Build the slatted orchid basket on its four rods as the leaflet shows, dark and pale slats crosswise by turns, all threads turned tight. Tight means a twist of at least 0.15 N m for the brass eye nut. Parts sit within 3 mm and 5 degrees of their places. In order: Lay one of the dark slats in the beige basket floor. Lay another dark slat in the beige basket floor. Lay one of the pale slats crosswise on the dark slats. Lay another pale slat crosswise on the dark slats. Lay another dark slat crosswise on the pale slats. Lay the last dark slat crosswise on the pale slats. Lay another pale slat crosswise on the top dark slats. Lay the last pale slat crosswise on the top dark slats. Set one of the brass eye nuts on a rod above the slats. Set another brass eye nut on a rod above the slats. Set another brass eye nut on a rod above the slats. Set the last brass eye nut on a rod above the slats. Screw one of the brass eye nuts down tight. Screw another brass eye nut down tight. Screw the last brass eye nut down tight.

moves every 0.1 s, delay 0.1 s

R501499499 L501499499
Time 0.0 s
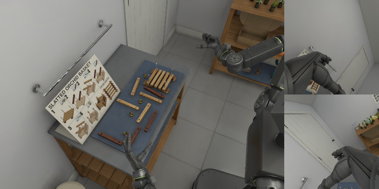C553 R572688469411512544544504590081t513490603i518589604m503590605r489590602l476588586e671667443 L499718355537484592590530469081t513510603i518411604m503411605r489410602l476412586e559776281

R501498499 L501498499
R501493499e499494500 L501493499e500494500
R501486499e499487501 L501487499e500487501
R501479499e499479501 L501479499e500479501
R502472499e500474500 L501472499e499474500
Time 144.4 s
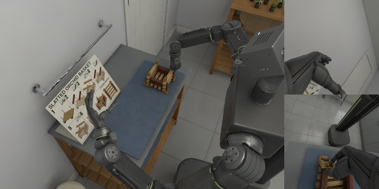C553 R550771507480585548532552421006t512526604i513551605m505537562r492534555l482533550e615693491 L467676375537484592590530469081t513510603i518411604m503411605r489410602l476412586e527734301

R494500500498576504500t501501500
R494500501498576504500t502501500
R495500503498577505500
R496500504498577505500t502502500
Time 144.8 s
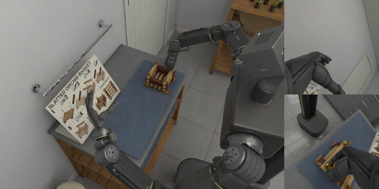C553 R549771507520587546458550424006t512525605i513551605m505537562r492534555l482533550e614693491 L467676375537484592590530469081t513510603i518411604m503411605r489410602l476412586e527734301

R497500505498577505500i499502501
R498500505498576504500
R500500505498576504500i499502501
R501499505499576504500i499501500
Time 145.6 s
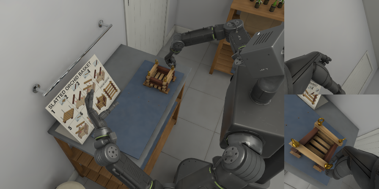C553 R549771508531590471437543564008t512525605i512555606m505537563r492534555l482533550e619691491 L467676376537484592590530469081t513510603i518411604m503411605r489410602l476412586e527734301

R503498501499557503500
R502498500500538502500i500497499
R501498499500520501500i500496499
hold
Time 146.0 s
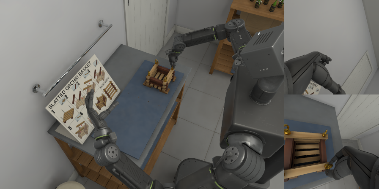C553 R550771508511591459474542587008t512526604i513554606m505537563r492534555l482533550e620691491 L467676376537484592590530469081t513510603i518411604m503411605r489410602l476412586e527734301

hold
Rt502504499i500496499
hold
R501499499i500495499
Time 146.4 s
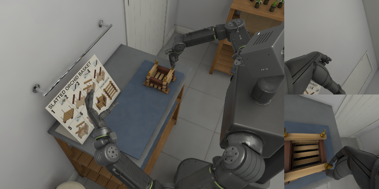C553 R549771508509591459477542588007t512526604i513554605m505537563r492534555l482533550e620691491 L467676376537484592590530469081t513510603i518411604m503411605r489410602l476412586e527734301

hold
Rt502503500
R500492499500496500500i500496499
R500482499500490500500t502503500
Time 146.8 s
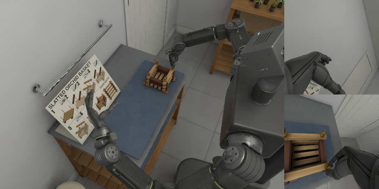C553 R549771508510591459476542587005t513527605i513552605m505537563r492534555l482533550e620690491 L467676376537484592590530469081t513510603i518411604m503411605r489410602l476412586e527734301

R498477498501473499500
R498479497501453498500
R497487496502438497500t499499500i499500500e497496501
R497493496502431497500t498498500i499503501
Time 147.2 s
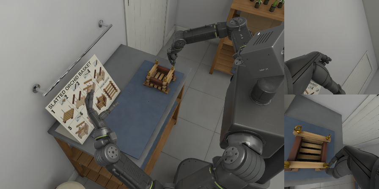C553 R549765508524591465449542575001t514529604i513549605m505537563r492534555l482533550e621688491 L467676375537484592590530469081t513510603i518411604m503411605r489410602l476412586e527734301

R497497495502428497500t498497500
R499499494502427496500t499498500
R500499494502427497500i500501500
R501499494502427497500
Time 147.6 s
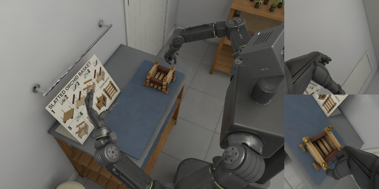C553 R549764507544590497412544515005t513526604i513552606m505537563r492534555l482533550e619688491 L467676376537484592590530469081t513510603i518411604m503411605r489410602l476412586e527734301

R502499494502427497500
R503500494502427497500
R504499495502427497500
R505499496502428496500
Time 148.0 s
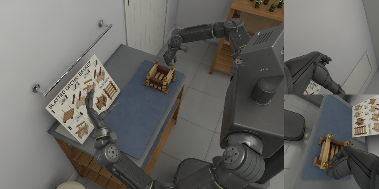C553 R549764507534588534431548446006t513526604i513552605m505537563r492534555l482533550e617690491 L467676376537484592590530469081t513510603i518411604m503411605r489410602l476412586e527734301

R505499497502428496500
R506500498502427496500
R506500499502427496500
R506499499502427496500e498496501
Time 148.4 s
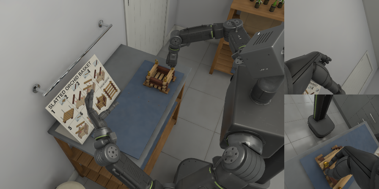C553 R550764507499586551495551414006t513526604i513552605m505537563r492534555l482533550e617691491 L467676376537484592590530469081t513510603i518411604m503411605r489410602l476412586e527734301

R505499500502428497500
R505499502502428497500
R504501502502438497500
R503503502502451497500
